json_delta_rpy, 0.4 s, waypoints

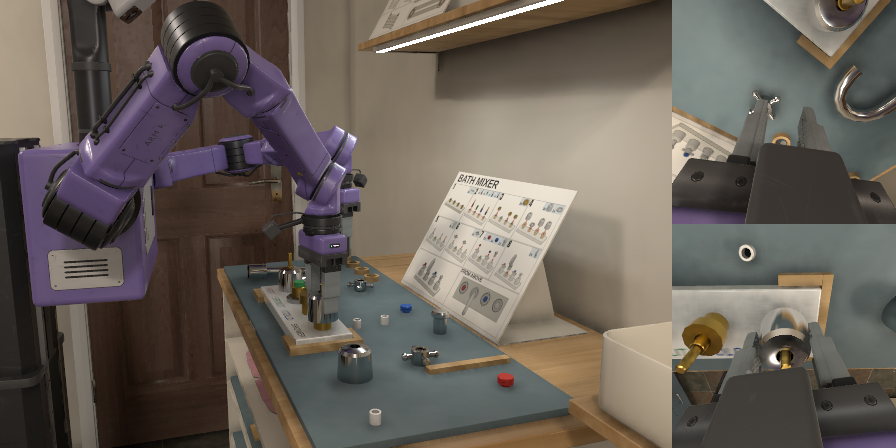R 422 -160 82, 0 0 -100, 25 -97 0, 51. L 513 116 124, 0 0 -100, -49 87 0, 35. Base. Camera 226 -1140 395, 22 96 -17, 98 -22 -1

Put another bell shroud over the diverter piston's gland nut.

{"right": {"position": {"x": 0.5, "y": -0.1, "z": -17.2}, "rotation": {"roll": 0.3, "pitch": -0.6, "yaw": -0.1}, "grip": 0.43}, "left": {"position": {"x": 0.2, "y": -0.6, "z": -0.1}, "rotation": {"roll": 0.0, "pitch": -0.3, "yaw": 0.1}}, "base": {"forward": 0.3, "left": 0.0, "turn_left": 0.0}}
